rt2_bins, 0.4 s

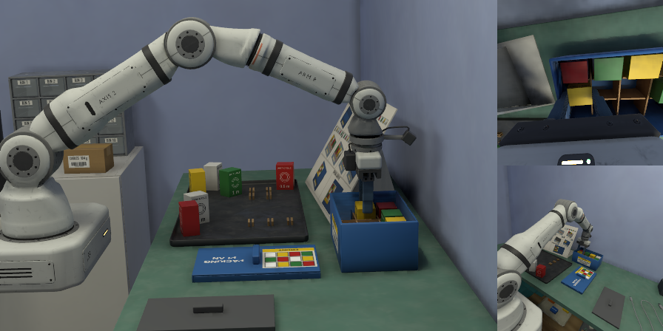R 746 61 83, -1 11 -99, 2 -99 -11, 44. Base. Camera 572 -1500 520, -4 98 -22, 100 4 -4

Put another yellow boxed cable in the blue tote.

0 128 126 128 128 128 128 118 128 128 128
